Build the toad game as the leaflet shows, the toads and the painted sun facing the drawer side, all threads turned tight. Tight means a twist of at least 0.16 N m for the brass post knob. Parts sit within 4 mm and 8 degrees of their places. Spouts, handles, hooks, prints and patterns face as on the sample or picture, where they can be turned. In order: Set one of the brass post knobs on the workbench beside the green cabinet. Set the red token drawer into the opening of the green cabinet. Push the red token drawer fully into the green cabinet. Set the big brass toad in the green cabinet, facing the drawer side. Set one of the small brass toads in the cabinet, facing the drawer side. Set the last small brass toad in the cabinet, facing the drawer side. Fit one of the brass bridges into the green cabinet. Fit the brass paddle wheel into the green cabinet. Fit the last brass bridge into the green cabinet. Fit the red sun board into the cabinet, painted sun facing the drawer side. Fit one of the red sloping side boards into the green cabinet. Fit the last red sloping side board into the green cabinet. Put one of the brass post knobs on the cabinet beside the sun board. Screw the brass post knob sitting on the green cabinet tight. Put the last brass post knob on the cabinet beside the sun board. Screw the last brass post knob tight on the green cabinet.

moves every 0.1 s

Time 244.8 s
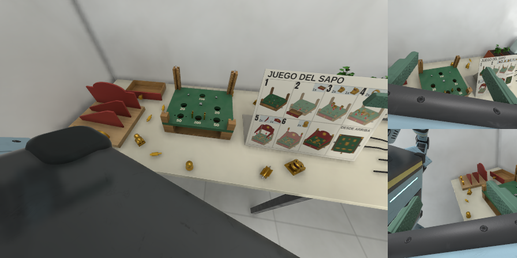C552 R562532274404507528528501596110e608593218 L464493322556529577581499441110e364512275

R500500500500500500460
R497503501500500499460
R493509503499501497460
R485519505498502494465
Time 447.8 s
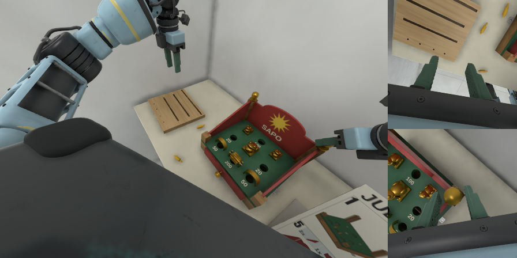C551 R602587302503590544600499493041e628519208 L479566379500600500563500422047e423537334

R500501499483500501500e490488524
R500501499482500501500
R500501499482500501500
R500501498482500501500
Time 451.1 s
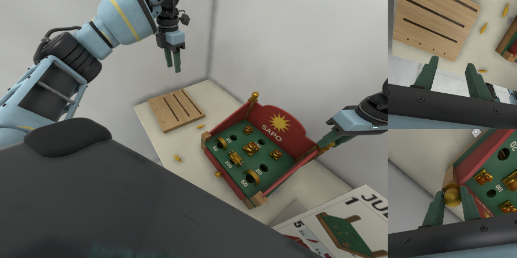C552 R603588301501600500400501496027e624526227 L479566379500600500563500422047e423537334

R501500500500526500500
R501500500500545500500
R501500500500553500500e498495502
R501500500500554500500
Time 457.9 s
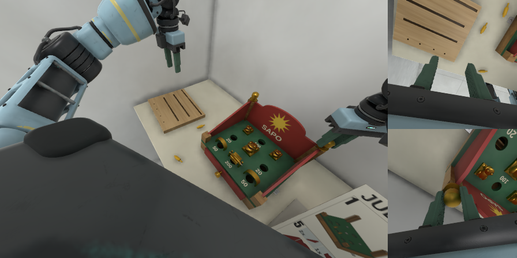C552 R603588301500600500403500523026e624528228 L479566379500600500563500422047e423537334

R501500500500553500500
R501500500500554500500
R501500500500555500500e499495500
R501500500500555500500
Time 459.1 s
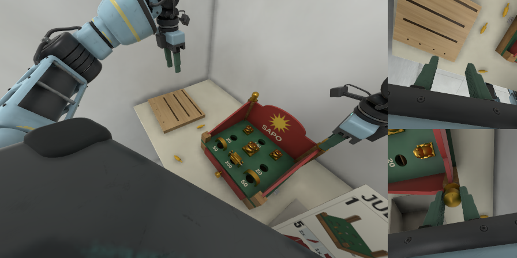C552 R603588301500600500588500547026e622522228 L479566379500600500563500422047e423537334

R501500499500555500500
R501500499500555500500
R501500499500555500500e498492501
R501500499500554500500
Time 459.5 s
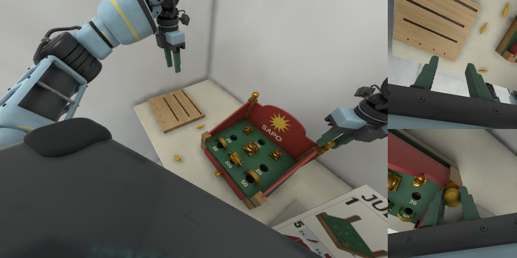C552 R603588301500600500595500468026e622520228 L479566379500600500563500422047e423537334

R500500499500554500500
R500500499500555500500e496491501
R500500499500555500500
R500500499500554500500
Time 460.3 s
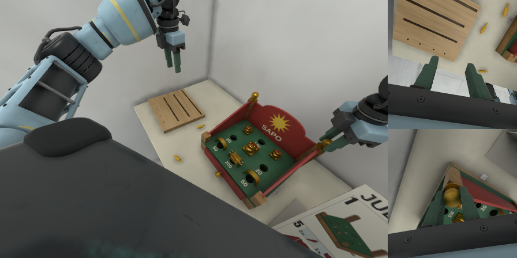C551 R603588301500600499463499407026e619513229 L479566379500600500563500422047e423537334

R500500500501554500500
R500500500500550500500
R500500500500532500500
R500500500501512500500
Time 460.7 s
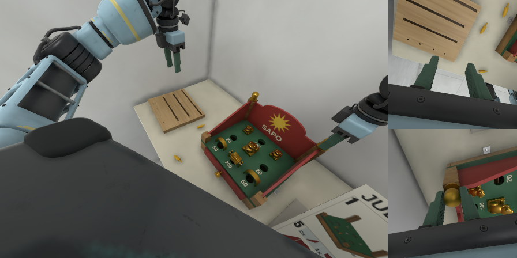C552 R603588301500600499413500450026e617510230 L479566379500600500563500422047e423537334

hold
hold
R500500500500495500512
R500500500500488500500
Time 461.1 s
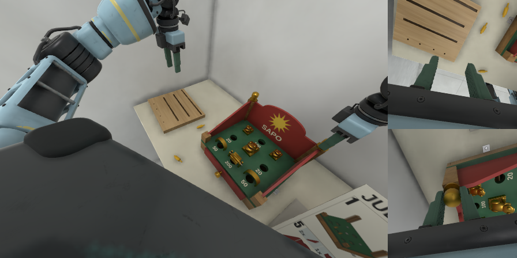C552 R603588301500600499414500450028e617511229 L479566379500600500563500422047e423537334

R500500500500472500500
R500500500500455500500e503505499
R501501500500448499500
R500500500500447500500
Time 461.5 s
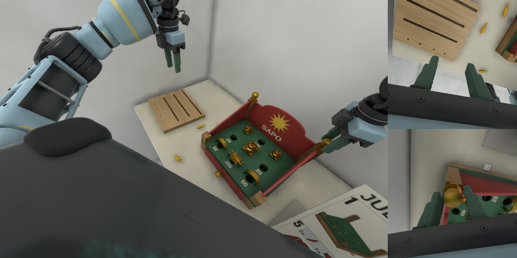C552 R603589302500600500455500411038e619513229 L479566379500600500563500422047e423537334

R500501500500446500500
R501500500500446500500
R500500500500446500500e502505500
R500500500500446500500
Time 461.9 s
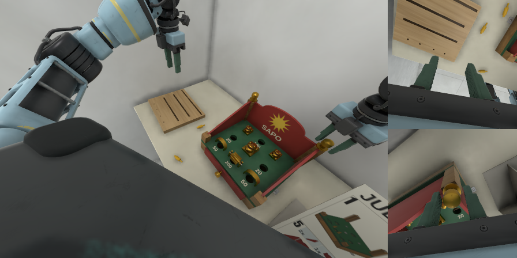C552 R603589302500600499534499406038e620517229 L479566379500600500563500422047e423538334

R500499500500446500500
R500501500500447500500
R500500500500447500500e502505500
R500500500500446500500
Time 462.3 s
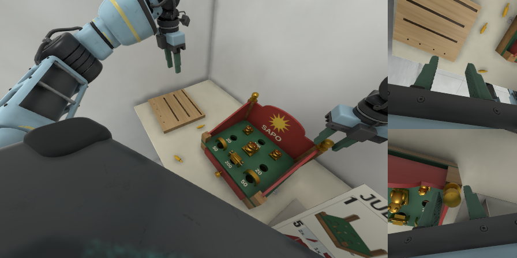C551 R603589302500600499591500459038e621520228 L479566379500600500563500422047e423538334

R500500500500446500500
R500499500500446500500
R500500500500447500500e501502499
R500501500500447500500
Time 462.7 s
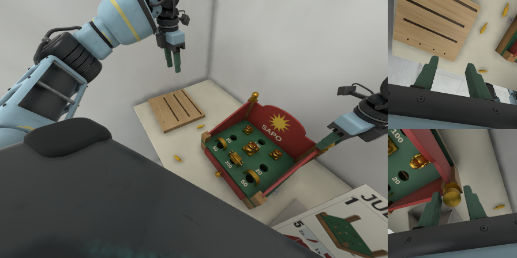C552 R603589301500600499593500537038e622522228 L479566379500600500563500422047e423537334

R500500500500446500500
R500501499500446500500
R500500500500446500500
R500500500500447500500e500503502
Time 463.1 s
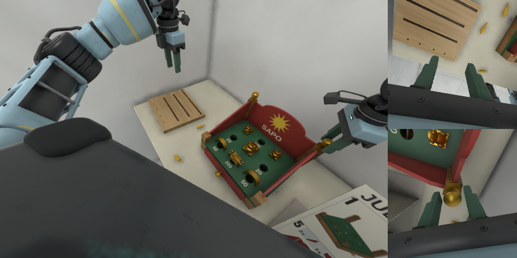C552 R603589301500600500537500593038e623525228 L479566379500600500563500422047e423537334

R500500500500447500500
R500500500500446500500
R500501500500446500500
R500499501500447500500e500500500
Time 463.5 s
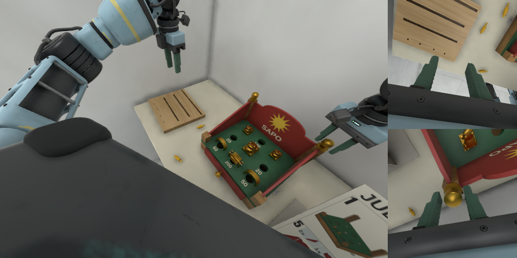C552 R603589302500600500459500591038e624527228 L479566379500600500563500422047e423538334

R500500500499446500500
R500500500500446499500
R500500500500446500500
R500500499500449500500
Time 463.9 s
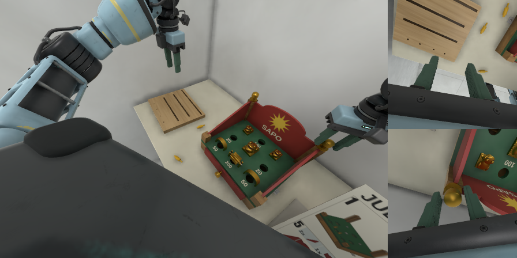C552 R603589301500600499406500534038e624528228 L479566379500600500563500422047e423537334

R500500500500464500500
R500500500500482500486e499497501
R500500500500495500500
R500500500500505500500
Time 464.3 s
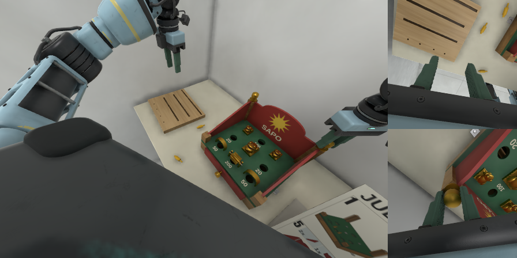C552 R603589301500600500400500500026e624528228 L479566379500600500563500422047e423537334

R501500500500524500500
R501500500500542500500
R501500500500550500500
R501500500500552500500
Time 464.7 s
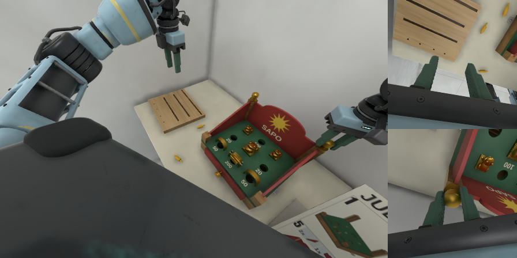C552 R603589301500600500413500549026e624528228 L479566379500600500563500422047e423538334

R501500500500552500500e498493502
R501500500500552500500
R501500500500552500500
R501500500500552500500
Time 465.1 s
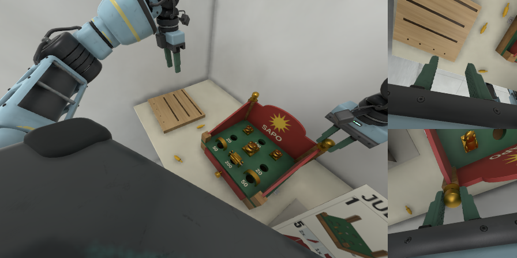C552 R603589301500600500463500593026e624526228 L479566379500600500563500422047e423537334

R502500500500552500500
R502500500500552500500e498493501
R502500499500552500500
R501500499500552500500
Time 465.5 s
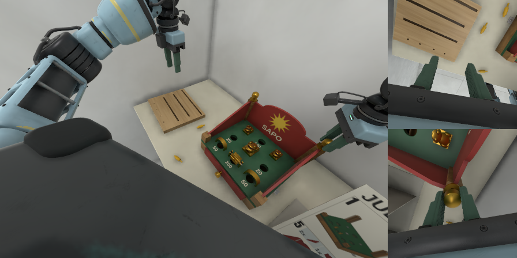C552 R603589301500600500538500593026e623524228 L479566379500600500563500422047e423537334

R501500499500552500500
R501500499500552500500e498494501
R501500499499551500500
R501500499499552500500
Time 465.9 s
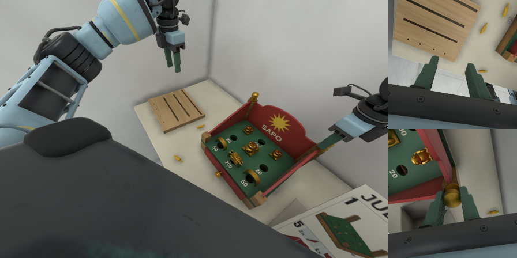C552 R603589302500600500595500532026e622522228 L479566379500600500563500422047e423537334

R501500499500552500500
R501500499500551500500e498492500
R501500499500551500500
R500500499500552500500
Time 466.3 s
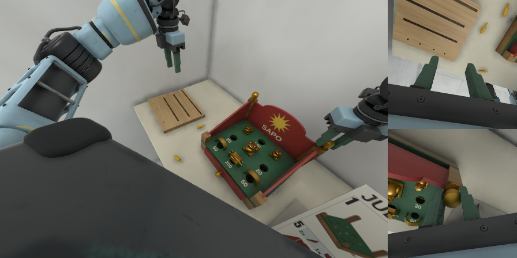C552 R603589302500600500590500457026e622519228 L479566379500600500563500422047e423537334

R500500499500552500500
R500500499500552500500e497493501
R500500499500551500500
R500500499500551501500e497492500
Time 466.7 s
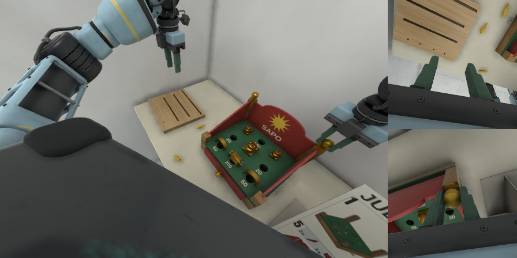C552 R603589302501600500534499406026e621517229 L479566379500600500563500422047e423537334

R500500499500551501500
R500500499500551500500
R500500500500551500500
R500500500500551500500e495490501
